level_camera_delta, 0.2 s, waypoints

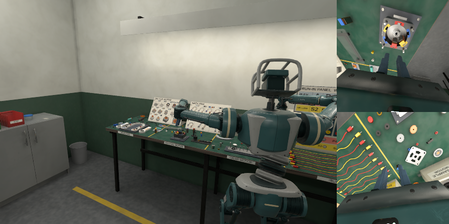R 828 401 1289, -1 100 0, -69 -1 72, 30. L 90 482 1540, -21 97 15, -48 3 -88, 22. Base. Camera 611, 0 23 97, 100 -2 0

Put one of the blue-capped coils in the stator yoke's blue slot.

R512526522500518500500 L500500500500500500500 B500500500
